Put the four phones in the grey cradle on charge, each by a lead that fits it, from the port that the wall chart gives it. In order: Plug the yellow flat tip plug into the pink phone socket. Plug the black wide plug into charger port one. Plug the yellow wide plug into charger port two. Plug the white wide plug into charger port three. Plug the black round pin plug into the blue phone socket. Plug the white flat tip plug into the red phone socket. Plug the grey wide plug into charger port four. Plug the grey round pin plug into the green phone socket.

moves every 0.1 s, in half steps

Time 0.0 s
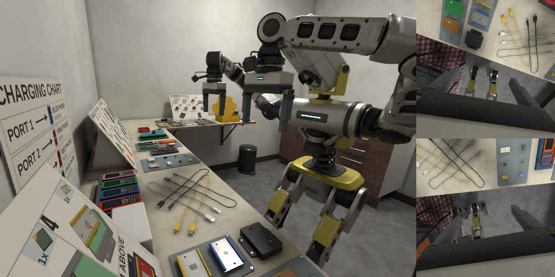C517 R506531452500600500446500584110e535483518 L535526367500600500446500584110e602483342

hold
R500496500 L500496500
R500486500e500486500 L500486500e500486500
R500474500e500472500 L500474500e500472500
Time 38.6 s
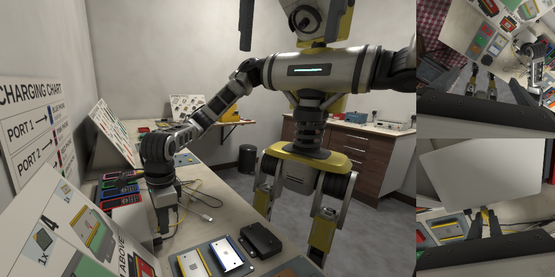C517 R473589346500600500457500590015e492536415 L526487323500600500427500568110e596445315

hold
hold
R496500499
R493500496
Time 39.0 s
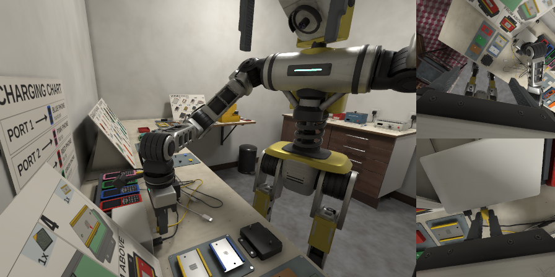C517 R473589346500600500456500590015e492536415 L526487323500600500427500568110e596445315

R488500492
R485500492
R484500494
R483500492
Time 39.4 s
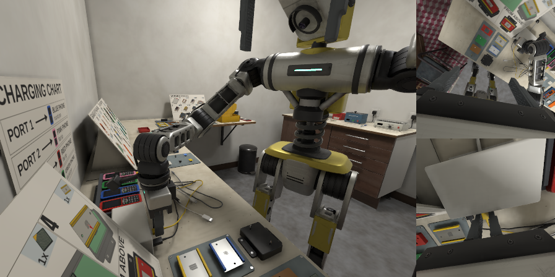C517 R471589344501600500456500590015e492534413 L526487323500600500427500568110e596445315

R478500491
R477500490
R478500491
R484500494
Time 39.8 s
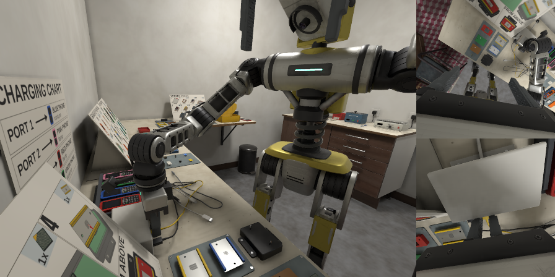C517 R469589344502600501456500590015e492533411 L526487323500600500427500568110e596445315

R491500498
R499500501
hold
hold
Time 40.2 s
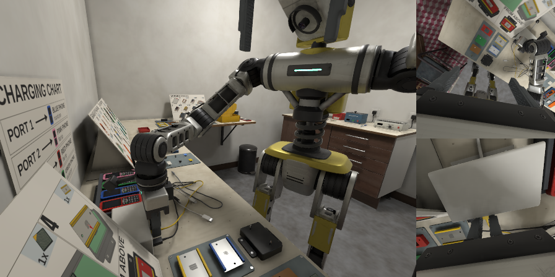C517 R469589344501600500456501590015e492534412 L525487323500600500427500568110e596445314

R500498500
hold
R500500500501500501511
hold
hold
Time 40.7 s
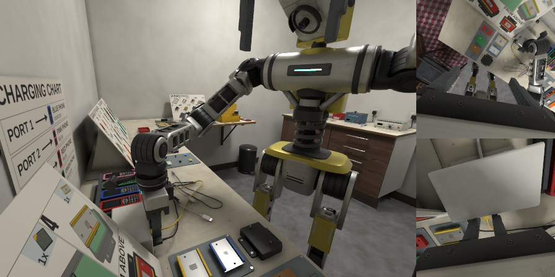C517 R469589344500600500456500590026e492534412 L526487323500600500427500568110e596445315

hold
R501496501
R500480500
R501462501500496500500e485486508
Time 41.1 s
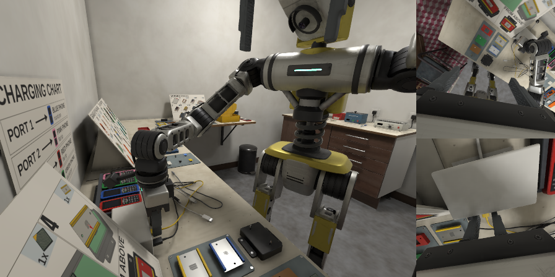C517 R469586344500600500456500590026e492533412 L526487323500600500427500568110e596445315

R513454509499472499500e480490520
R527458518500446500500
R537472525500428500500
R541482526500422500500
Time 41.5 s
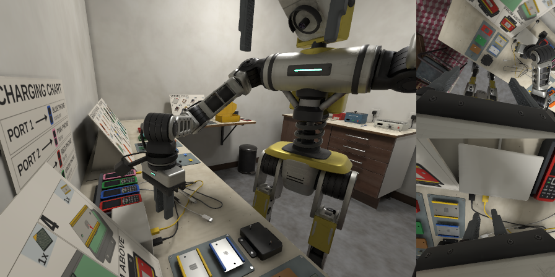C517 R475578348499600500423500564026e488532418 L526487323500600500427500568110e596445315

R541490526501420499500
R540494525501418499500
R537498525501418499500
R535502523501420499500
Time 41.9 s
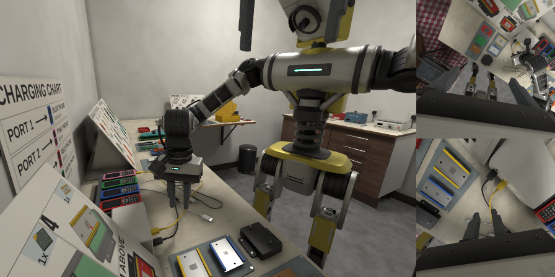C517 R484577354500600500400500507026e485532424 L526487323500600500427500568110e596445315

R532506521500420500500
R531510519500418500500
R529512518501418499500
R529514518501418499500
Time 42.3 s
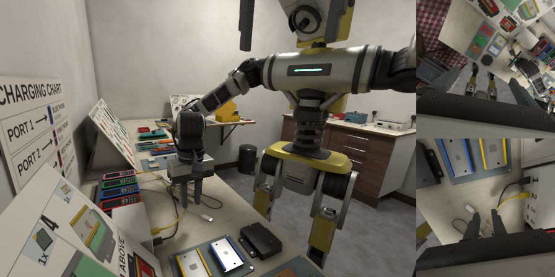C517 R491579358500600500415500448026e483532429 L526487323500600500427500568110e596445315

R528518520500420500500
R529520518500424500500
R535524523500446500500
R541528526500472500500
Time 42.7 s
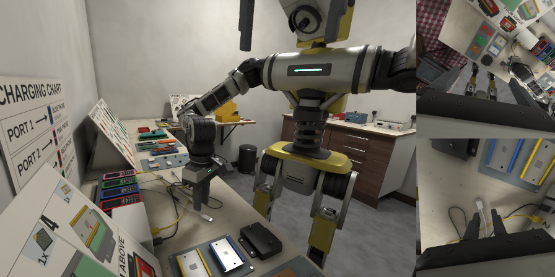C517 R498584363500600500448500415026e482531433 L526487323500600500427500568110e596445315

R531520519
R512508508
R501502501
hold
hold
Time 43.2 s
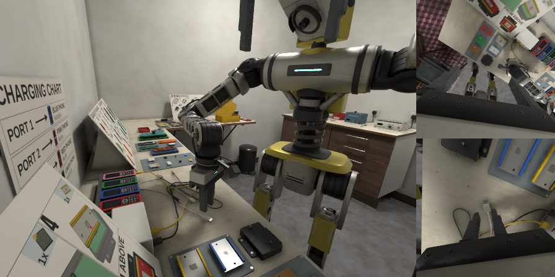C517 R501586365500600500450500414026e483533435 L526487323500600500427500568110e596445315

R497518497500498500500
R494536495500496500500
R494542497500496500500
R499538499
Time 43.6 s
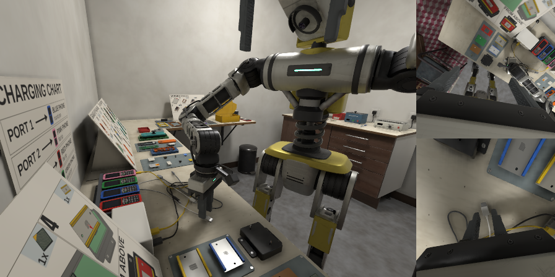C517 R500592364500600500451500413026e484534434 L526487323500600500427500568110e596445315

R500522500
R500508500
hold
hold
R500498500500500500474
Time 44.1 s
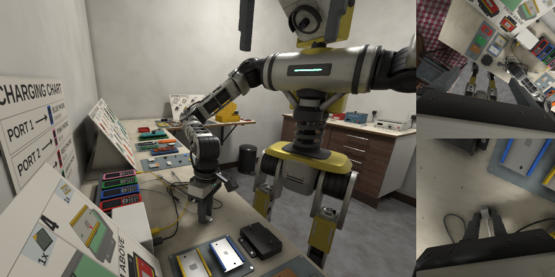C517 R500595364500600500452500413026e485535434 L526487323500600500427500568110e596445315

hold
R500500500
hold
hold
hold
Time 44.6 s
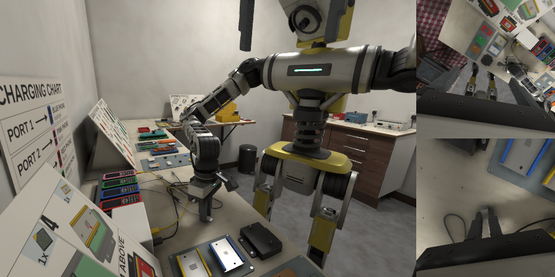C517 R500595364500600500452500413015e485535434 L526487323500600500427500568110e596445315

R500478500
R499456499500504500500
R487446496500528500500
R478452494501556499500e491486495
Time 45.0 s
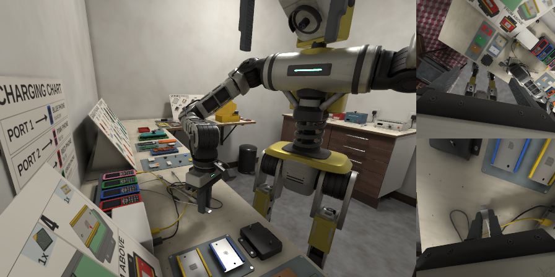C517 R498586363500600500439500421015e484533434 L526487323500600500427500568110e596445315

R473470492501574499500
R470490492500580500500
R470500492500584500500
R470502489500584500500
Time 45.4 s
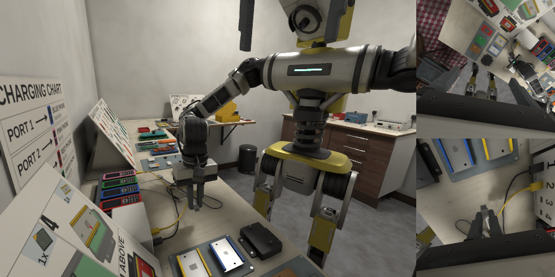C517 R492584361501600500405501470015e484534433 L526487323500600500427500568110e596444314

R468500490499584501500
R470500492499584501500
R470500492500584500500
R468500490500584500500
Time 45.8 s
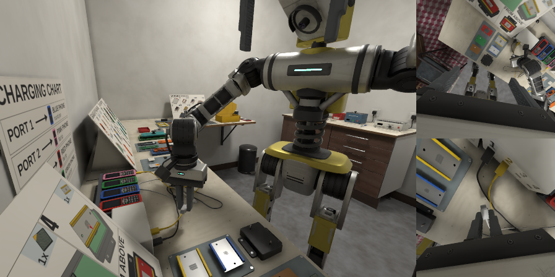C517 R485584359500600500406500533015e487536432 L526487323500600500427500568110e596444314

R468500490501584501500
R468502490500584500500
R467504489499584501500
R462508488499578501500
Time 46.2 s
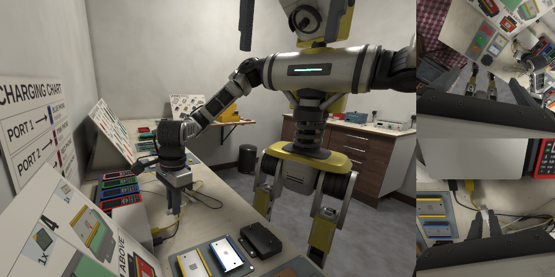C517 R478584357500600500443500582015e490539428 L526487323500600500427500568110e596444314

R457520483500548500500
R454530480500518500500
R469522483
R488508492
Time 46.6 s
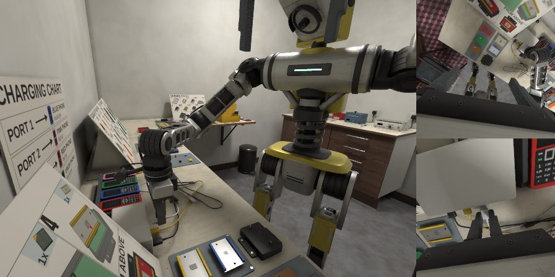C517 R470589353500600500456500590015e491538423 L525487323500600500427500568110e596444314

hold
hold
R499500501
hold
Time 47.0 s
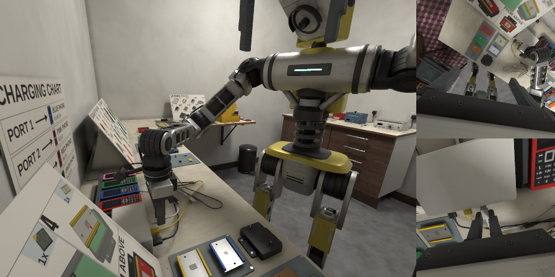C517 R470589353500600500456500590015e490538423 L526487323500600500427500568110e596444315

hold
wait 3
R496500496
R491500495500502500500
R487500494
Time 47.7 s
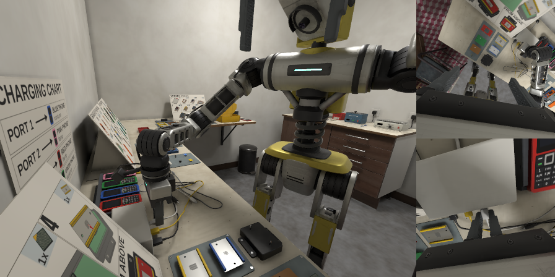C517 R468589353500600500457500590015e490537422 L526487323500600500427500568110e596444315

R485500492
R485498492
R483500492
R478500491
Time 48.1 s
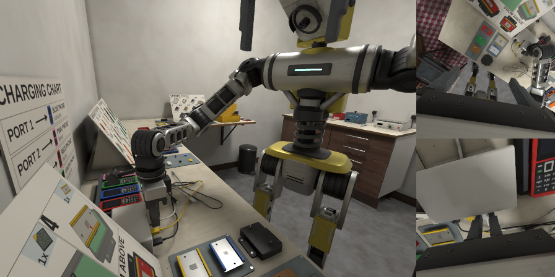C517 R466589352501600501457500590015e490536419 L526487323500600500427500568110e596444315

R475500489
R478500491
R484500494
R491500498
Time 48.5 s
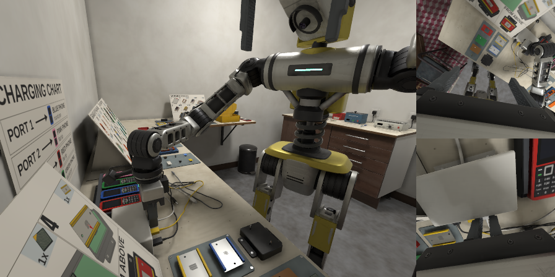C517 R466589351502600501457500590015e490535418 L526487323500600500427500568110e596444315

R499500501
hold
hold
hold
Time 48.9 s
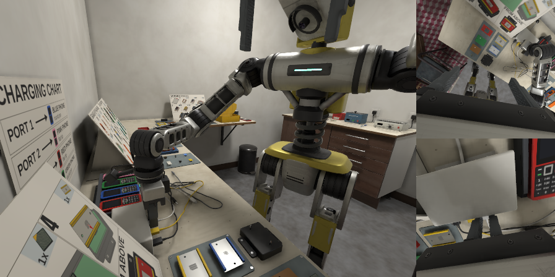C517 R466589351500600500457500590015e490535419 L526487323500600500427500568110e596444314

R500500500501500501510
R500500500501500501508
R500500500500500500500
hold
R500498500
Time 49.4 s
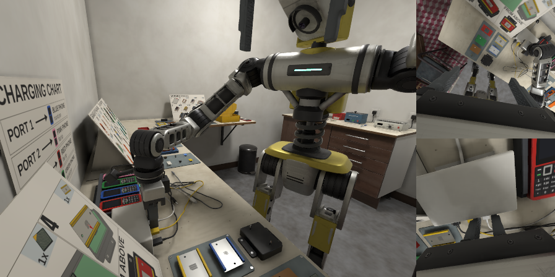C517 R465589351500600500457500590023e490535419 L526487323500600500427500568110e596444315

R500482500
R500464503500496500500
R504460514500474500500
R506466527500450500500e478488534
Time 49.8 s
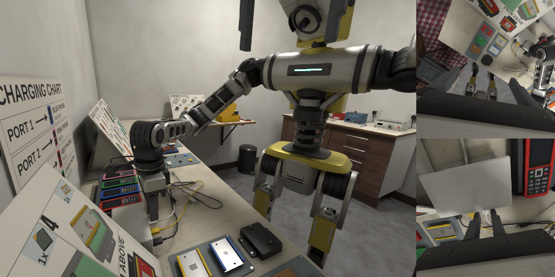C517 R466583352500600500449500586023e488534421 L526487323500600500427500568110e596444314

R508482536500432500500e477490544
R508496542501424499500e480494546
R510504543501420499500e484496548
R509504541500420500500e484492548
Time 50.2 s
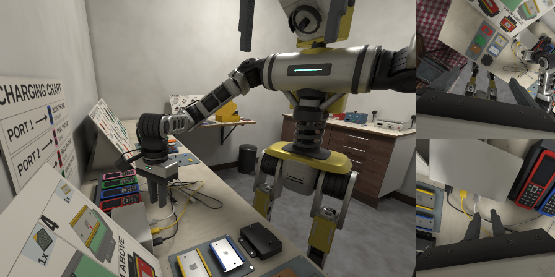C517 R467581361500600500412500547023e484533431 L526487323500600500427500568110e596445314

R511504542500420500500
R510506543501420499500
R508504542501420499500
R509504541500420500500
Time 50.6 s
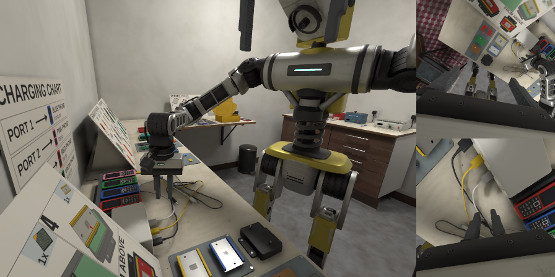C517 R469582370500600500401500488023e481530442 L526487323500600500427500568110e596445315

R510504543500420500500
R510506543501424499500
R510514549501446499500
R513522552500472500500
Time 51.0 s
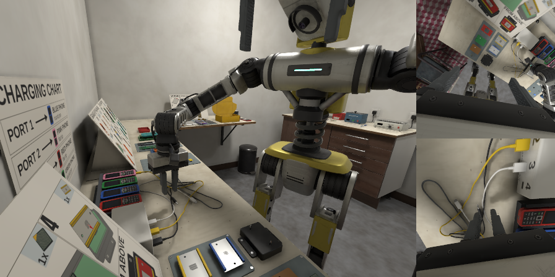C517 R472583380500600500420500440023e479527452 L526487323500600500427500568110e596445315

R509518538500490500500
R502508515
R500502503500500500500
hold
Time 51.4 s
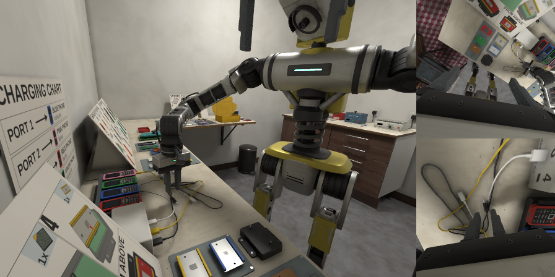C517 R473586385500600500423500436023e480526457 L526487323500600500427500568110e596445315

hold
R500506500495500506492
R501514501488498513500
R500524503484498521500
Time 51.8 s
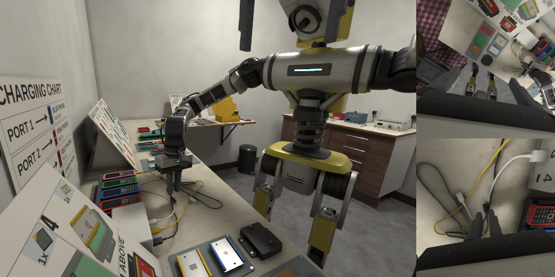C517 R473588385493600494424491435015e480526460 L526487323500600500427500568110e596445315

R499530501482500524500
R497532500487500515500
R497528497
R497516497
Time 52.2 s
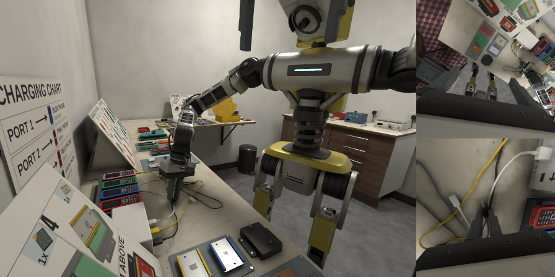C517 R472594385484598486426479437015e483528464 L526487323500600500427500568110e596445315

hold
hold
hold
hold
R500502500
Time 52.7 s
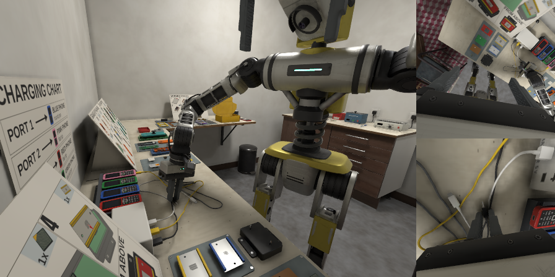C517 R472594385484598486426479437015e483528464 L526487323500600500427500568110e596445315

hold
hold
hold
R500502500500500500485
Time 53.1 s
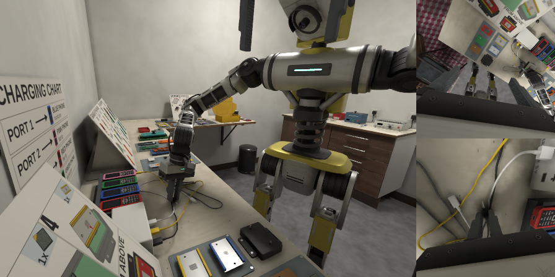C517 R472595385484598486426479437015e483528464 L526487323500600500427500568110e596445315

hold
hold
hold
hold
hold
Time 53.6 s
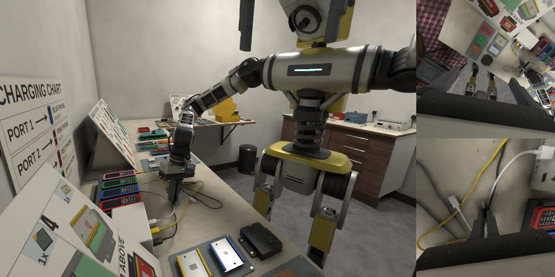C517 R472595385484598486426479437007e483528464 L526487323500600500427500568110e596445315

R500478500
R499458501500504500500
R492448506500528497500
R485452514501554493500
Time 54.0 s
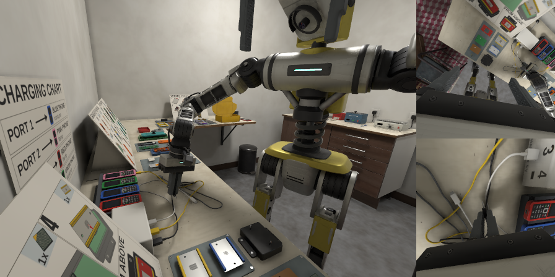C517 R472587386484598488420480443007e482526464 L526487323500600500427500568110e596445315

R481470518501570490500
R480490520499578489500
R480500520498582490500
R480502520497582492500
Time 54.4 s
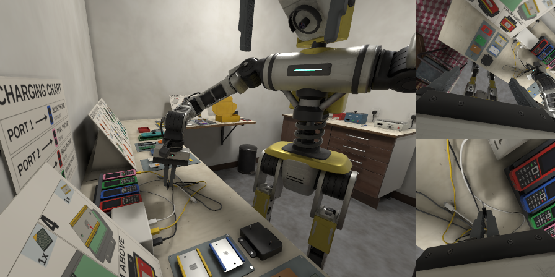C517 R467583390487599495401487496007e482527464 L526487323500600500427500568110e596445315

R481502518494580492500
R480500517493582493500
R478500518491582495500
R478500518490580496500
